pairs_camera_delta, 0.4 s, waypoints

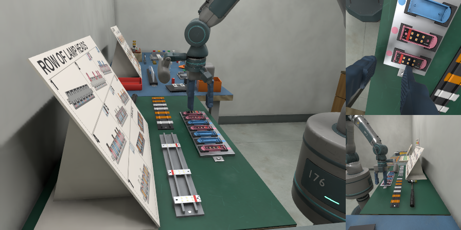R 69 -33 881, -2 87 49, -99 5 -13, 49. Base. Camera 310, 2 -94 -35

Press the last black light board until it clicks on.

position x=-10 y=-6 z=-16 rotation rx=-4.3 ry=-1.2 rz=+2.8 | base forward=+0 left=+0 turn_left=+0.0
